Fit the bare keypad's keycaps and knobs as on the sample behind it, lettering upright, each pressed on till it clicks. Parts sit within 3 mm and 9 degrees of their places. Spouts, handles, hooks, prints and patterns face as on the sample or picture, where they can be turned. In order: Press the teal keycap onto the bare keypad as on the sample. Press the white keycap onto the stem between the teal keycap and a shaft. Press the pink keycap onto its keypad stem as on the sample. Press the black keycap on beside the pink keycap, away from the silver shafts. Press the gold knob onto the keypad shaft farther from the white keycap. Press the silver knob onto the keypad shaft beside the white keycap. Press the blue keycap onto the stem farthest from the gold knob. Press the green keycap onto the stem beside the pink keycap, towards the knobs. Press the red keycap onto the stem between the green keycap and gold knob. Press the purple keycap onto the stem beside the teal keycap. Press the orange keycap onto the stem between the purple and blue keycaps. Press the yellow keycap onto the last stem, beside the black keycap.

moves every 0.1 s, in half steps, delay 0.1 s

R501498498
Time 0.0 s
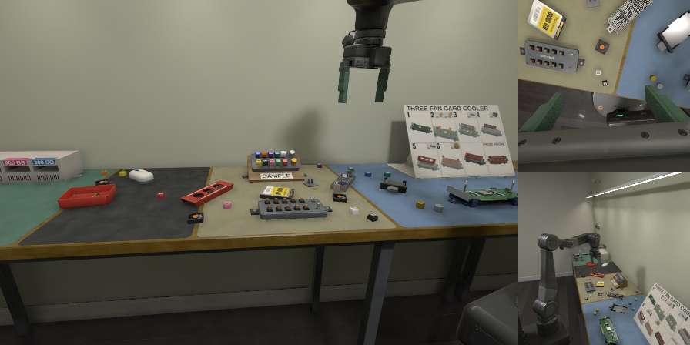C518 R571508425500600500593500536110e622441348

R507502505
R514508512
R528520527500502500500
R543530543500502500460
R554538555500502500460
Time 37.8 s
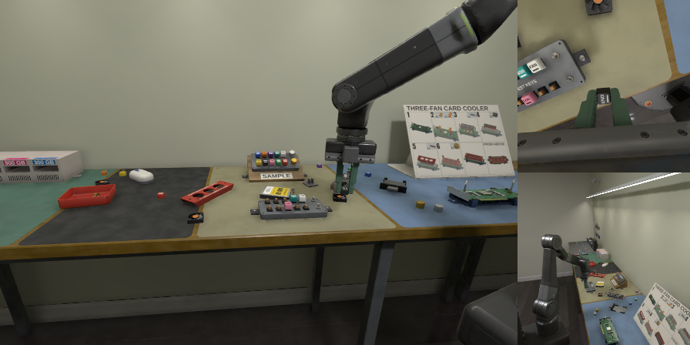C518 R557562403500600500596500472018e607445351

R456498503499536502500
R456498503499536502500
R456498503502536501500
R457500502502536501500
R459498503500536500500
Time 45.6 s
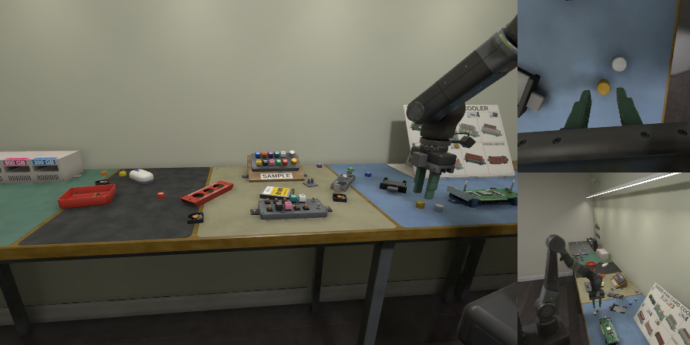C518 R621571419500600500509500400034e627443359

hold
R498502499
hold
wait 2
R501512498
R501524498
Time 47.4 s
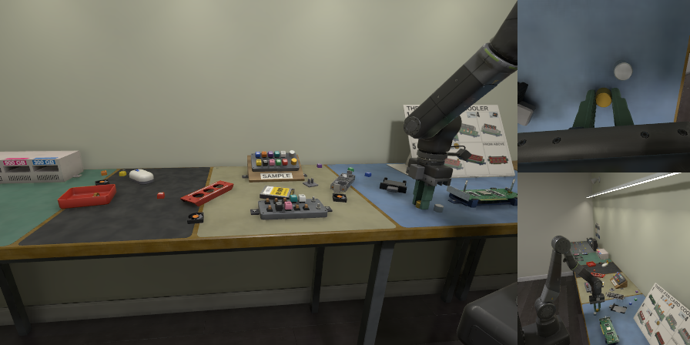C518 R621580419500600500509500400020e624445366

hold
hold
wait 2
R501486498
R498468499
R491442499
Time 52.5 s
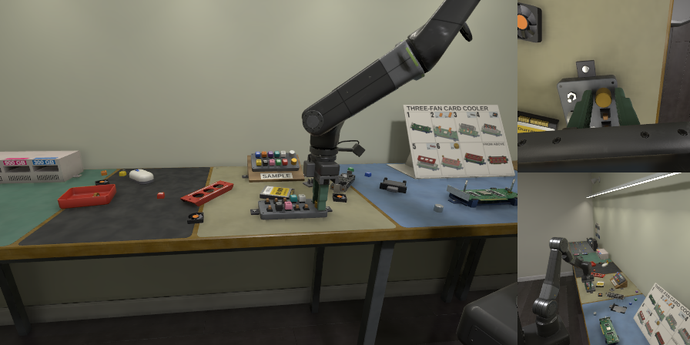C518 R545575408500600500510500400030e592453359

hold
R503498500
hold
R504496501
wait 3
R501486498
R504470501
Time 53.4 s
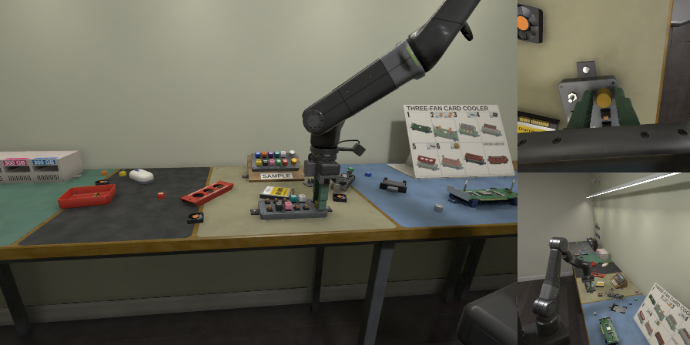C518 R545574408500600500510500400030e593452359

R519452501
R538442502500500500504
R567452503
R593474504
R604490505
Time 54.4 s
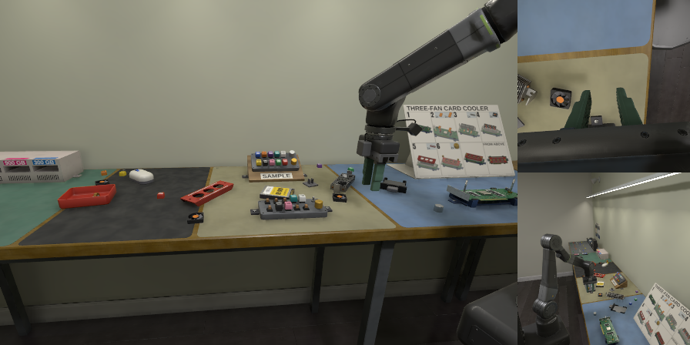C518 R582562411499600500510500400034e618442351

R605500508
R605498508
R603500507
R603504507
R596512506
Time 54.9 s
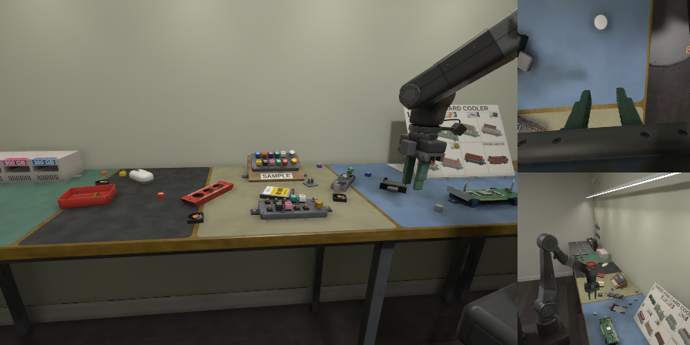C518 R610562413499600500510500400034e629440347

R584520505
R560530505
R539536503
R520532502
R506522502
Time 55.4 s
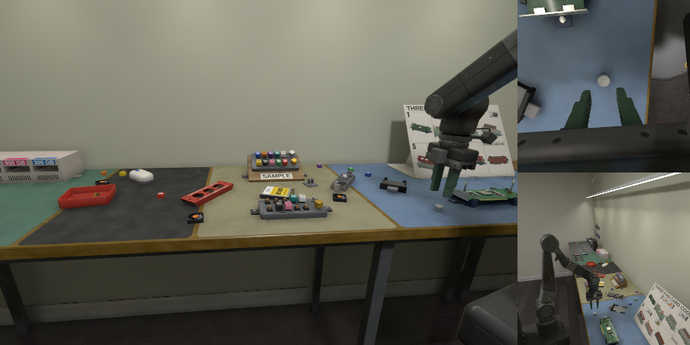C518 R630568414499600500510500400034e632441352

R500510500
hold
hold
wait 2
R498500499
hold
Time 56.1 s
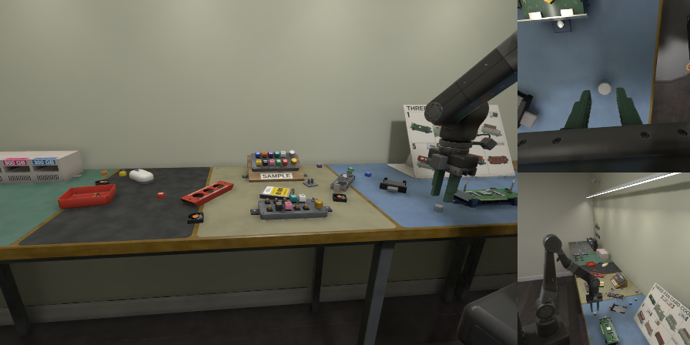C518 R631571414500600500510500400034e631441355

R498500499
hold
hold
R501512498
R501526498
R500532500
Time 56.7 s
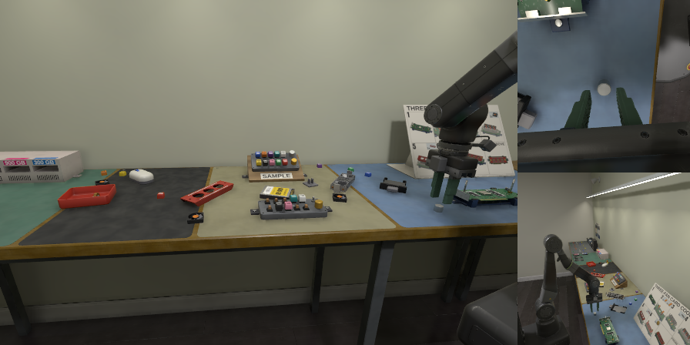C518 R631574414500600500510500400034e630442357

R500530500
R501522498
R500514497
R500506497
R500502500
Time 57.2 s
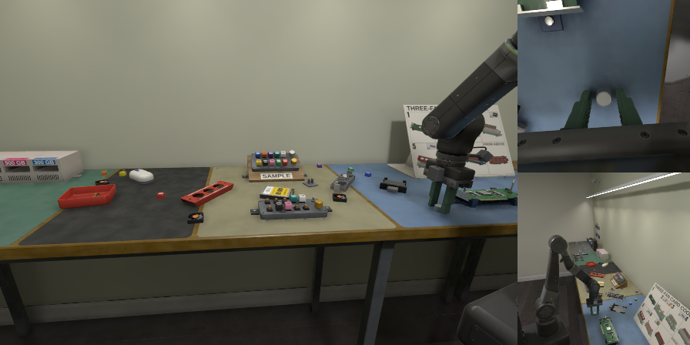C518 R630579414500600500510500400034e629443362

hold
R500500500500500500466
hold
hold
hold
hold
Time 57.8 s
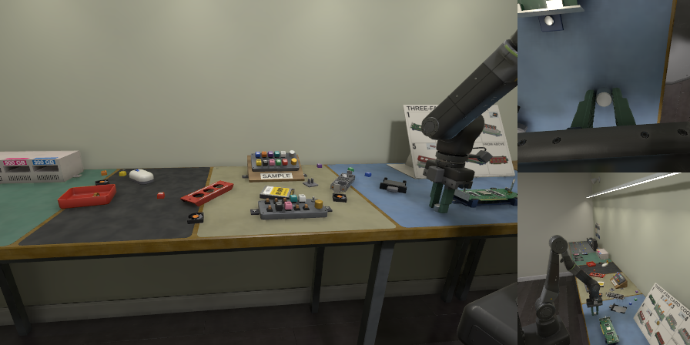C518 R630580414500600500510500400020e628444363

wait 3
R501486498
R498468499
R491442499
R478426499
R449432503
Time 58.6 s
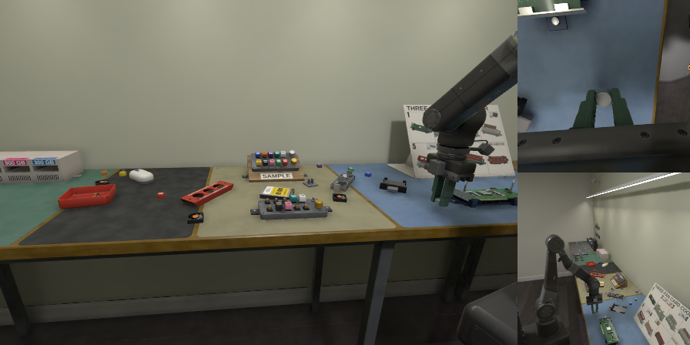C518 R630573414500600500510500400020e630442356

R418452506
R401476506
R393492506499500502500
R392500507
R392500507
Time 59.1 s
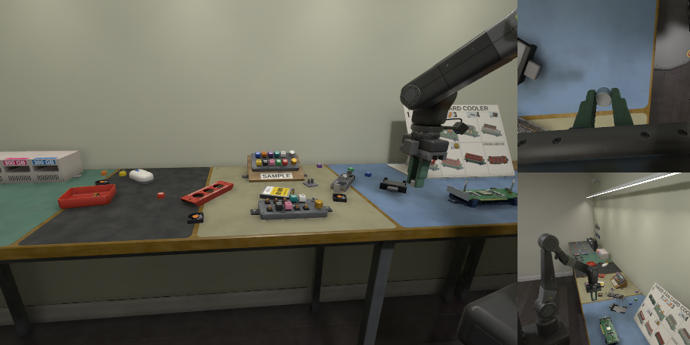C518 R608561415501600500510500400020e627441350

R393500506
R393502506
R392502507
R392500507
R393500506
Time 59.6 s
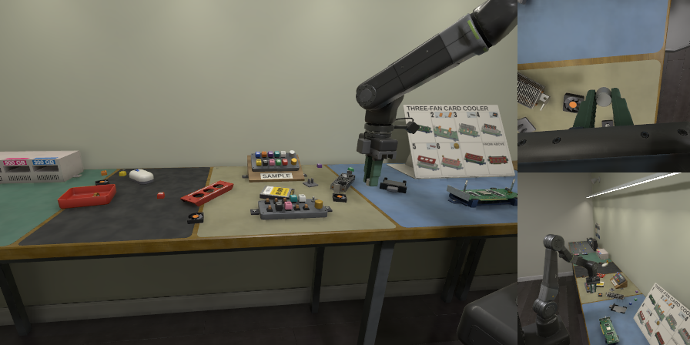C518 R578562417500600500510500400020e614444356

R396502505
R401504506
R411510505
R432520503
R454528502
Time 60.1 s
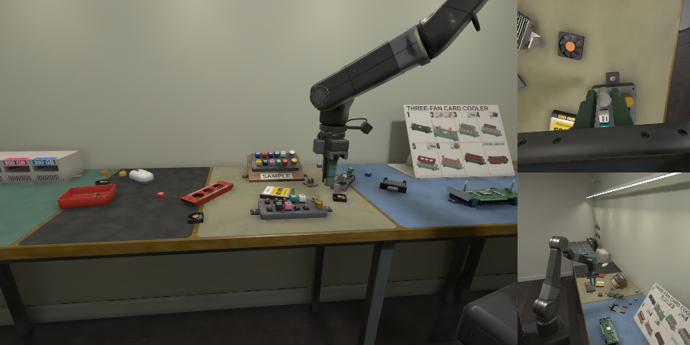C518 R550563419500600500510500400020e599450361

R477526501
R493518500
R500508500
hold
hold
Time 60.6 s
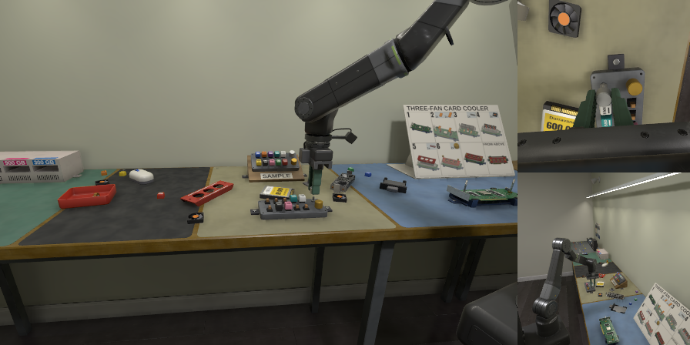C518 R543569419500600500510500400020e592454364

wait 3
R504496498
hold
R504498498
hold
hold
R503504500
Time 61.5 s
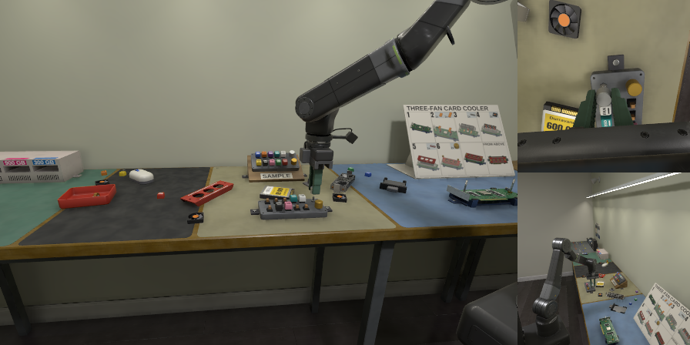C518 R544569419500600500510500400020e593454364

R503512500
R503514500
R501510498
R501510498
R503510500
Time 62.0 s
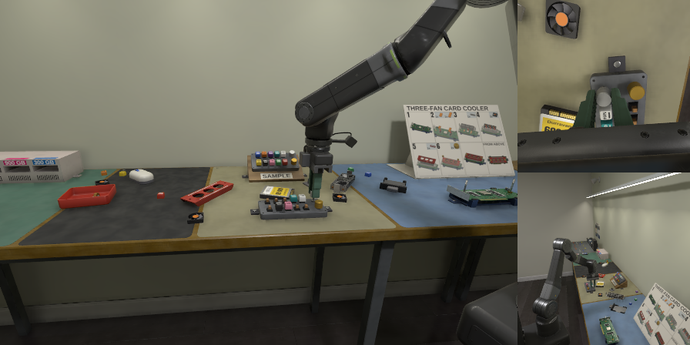C518 R544572419500600500510500400020e592455365

R503510500
R503512500
R503514500
R503516500
R503516500
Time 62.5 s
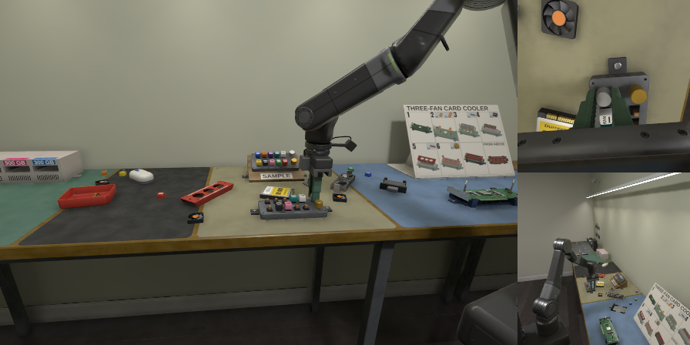C518 R544574419500600500510500400020e590456366

R503518500
hold
hold
R503508500
R503500500498500499510
R503498500
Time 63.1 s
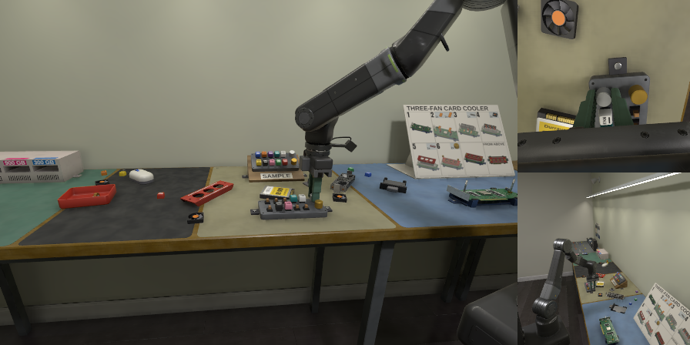C518 R544574419500600500510500400020e590456366

hold
hold
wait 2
R501486498
R504470501500502500500
R515450510500508500500
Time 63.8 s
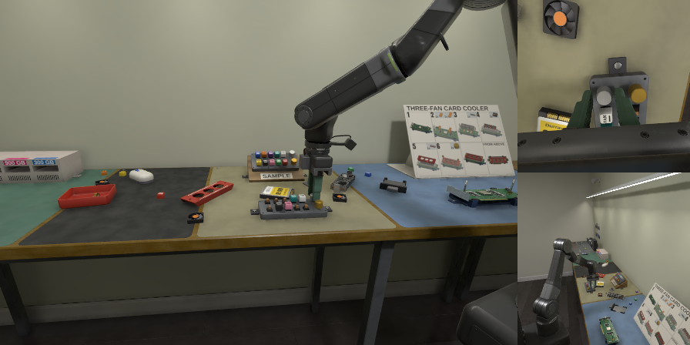C518 R544572420500600500510500400030e591455365

R529440525500516500504
R548452546502522501500
R566476563500524500500
R574490572500526500500
R575498575500528500500
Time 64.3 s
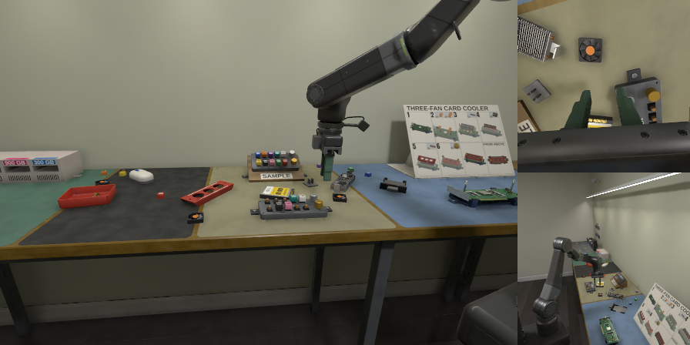C518 R556562431500600500492500400034e599452366

R576500573500528500500
R574500572501526498500
R574498572501526498500
R574498572500526500500
R575498570500526500500
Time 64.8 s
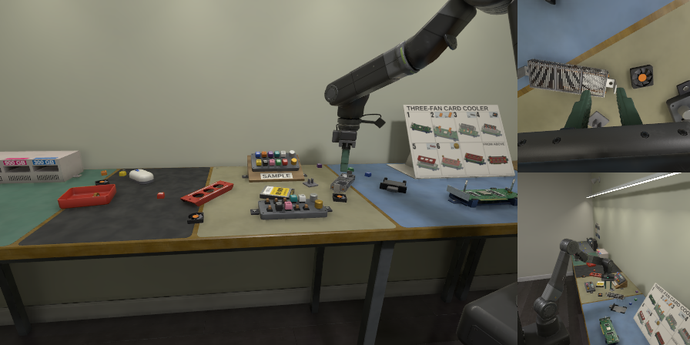C518 R578562454500600499464499407034e607455380

R574500572501526498500
R574498572503528500500
R574500572503528500500
R574500572500526500500
R573504571500526500500
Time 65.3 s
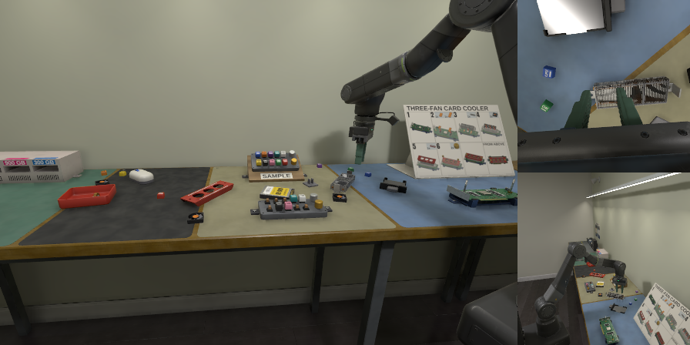C518 R596562472500600500443500418034e612459390

R567514564501526498500
R558524556501526498500
R542532542500528500500
R526536526502526501500
R512530511503518500500
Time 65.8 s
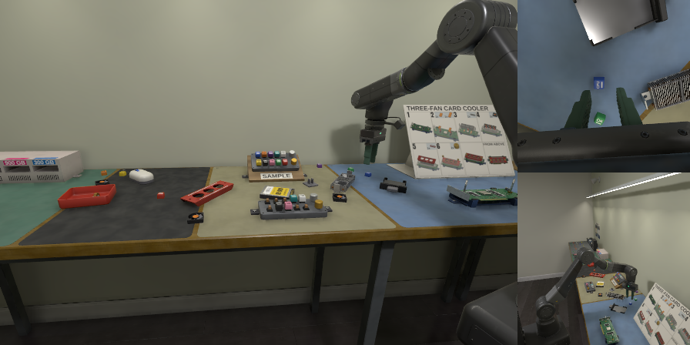C518 R612568487500600499424499435034e618469403

R504520501501512498500
hold
R498502499
hold
hold
hold
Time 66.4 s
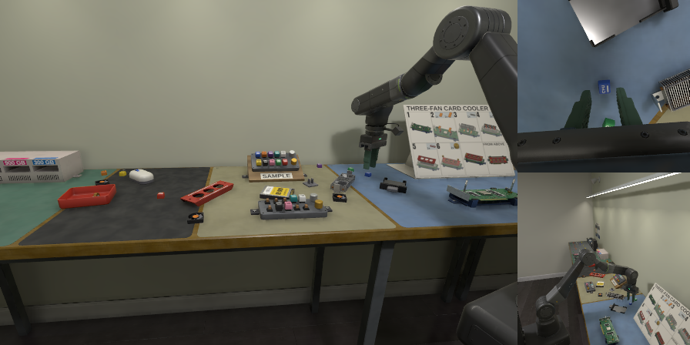C518 R612572488500600500419500441034e618471406

hold
R500498497
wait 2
R500510497
R500520497
R500526497500502500500
R498526499
R498522499
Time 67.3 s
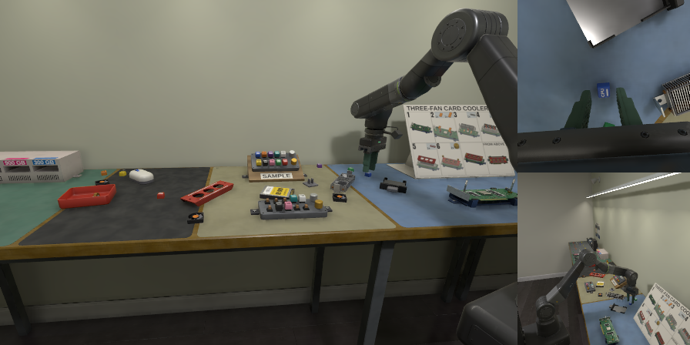C518 R612576488500600500419500441034e617472407

R501514498
R501504498
hold
R500498497500500500479
hold
hold
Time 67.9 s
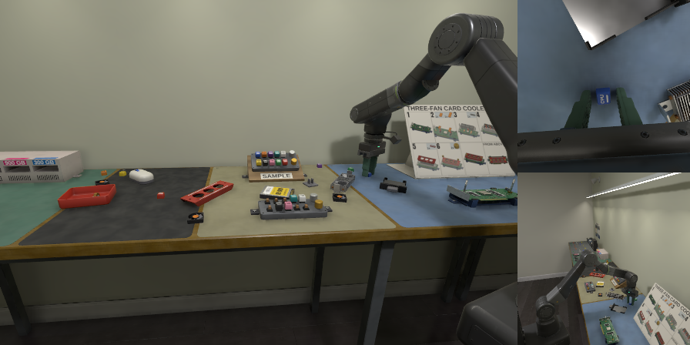C518 R612580488500600500419500442034e617474408

hold
R500498500
hold
hold
hold
R500484497
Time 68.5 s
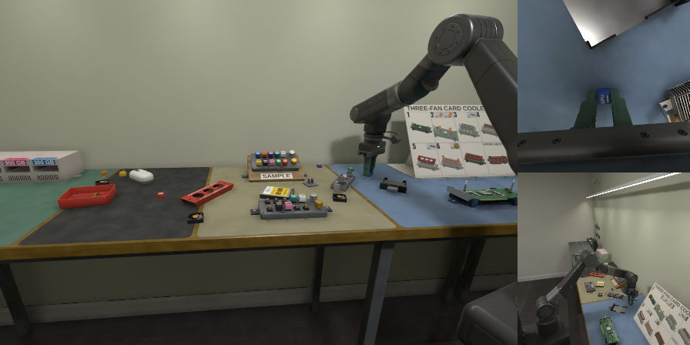C518 R612580488500600500419500442018e617474408

R500466497
R493440493500494500500
R482424485500488500500
R455432466500484500500
R431454449500480500500
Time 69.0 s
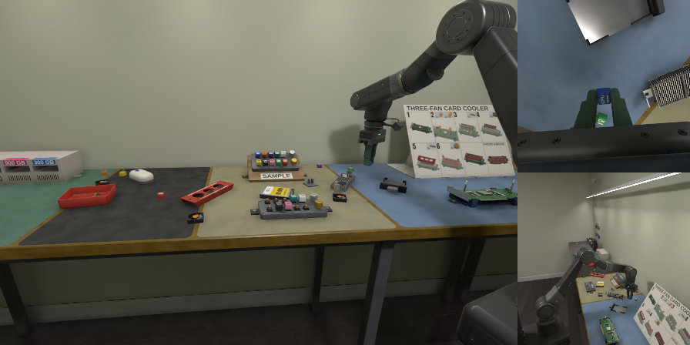C518 R609566486500600500422500437018e617469403

R418476440500478500500
R413490436500478500500
R411498435500478500500
R413500436499476502500
R413498436499476502500
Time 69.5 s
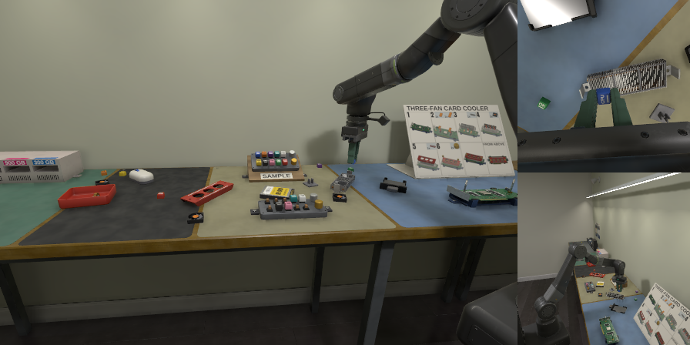C518 R586562470500600500437501422018e609461391

R413498436500478500500
R413498436500478500500
R413498436499478502500
R413500436499478502500
R413498436500478500500
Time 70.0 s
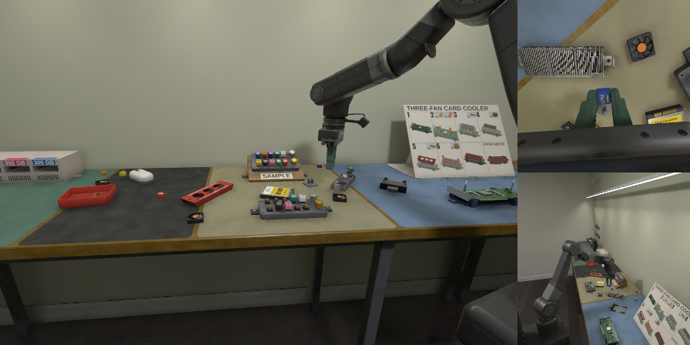C518 R561562452500600500456500410018e600458381

R413498436500478500500
R414498437499476502500
R414498437499476502500
R413498436499478502500
R413500436500478500500
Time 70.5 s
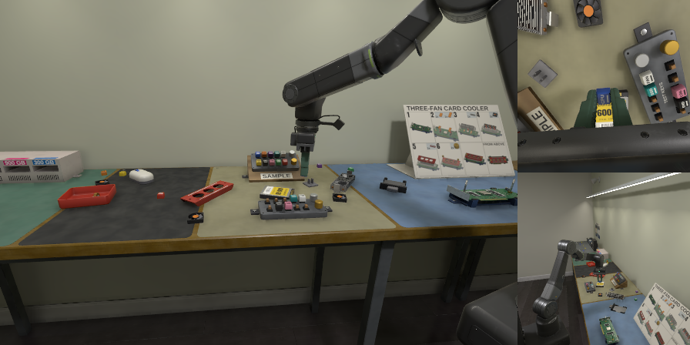C518 R537562435500600500477500403018e590459372

R414500437502478501500
R419502441500478503500
R428508447499478502500
R446522459499478502500
R464530472500478500500
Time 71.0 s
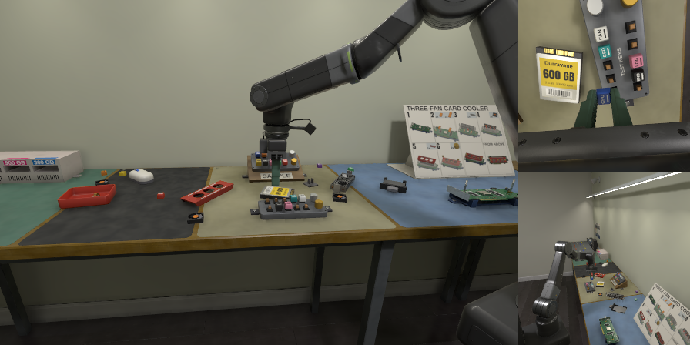C518 R515563419500600500498500400018e579463365

R482526485500484500500
R495518494499490502500
R502508497
hold
R501498498
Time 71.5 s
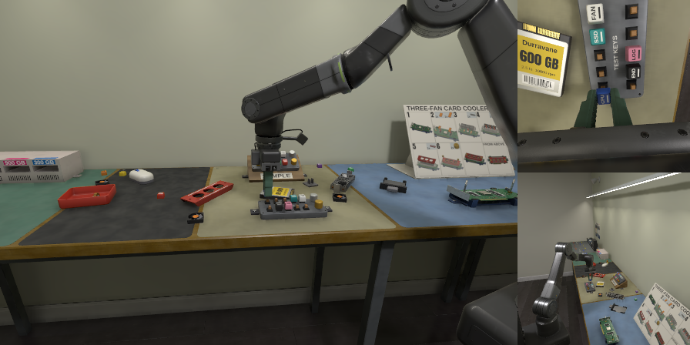C518 R511569416500600500509500400018e574466365

hold
hold
R502504501
R502510501
R503512500
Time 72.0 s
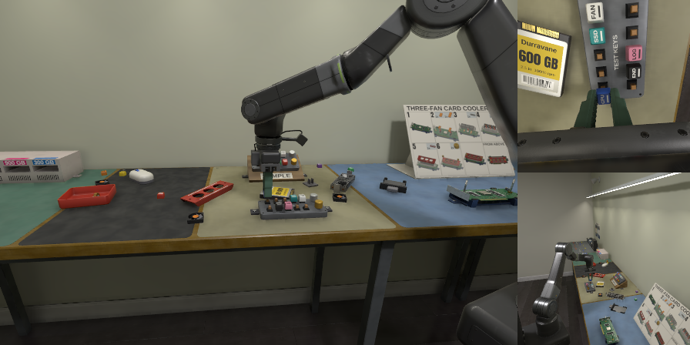C518 R510571416500600500509500400018e573467365

R503510500
R503510500
R503510500
R503512500
R503516500
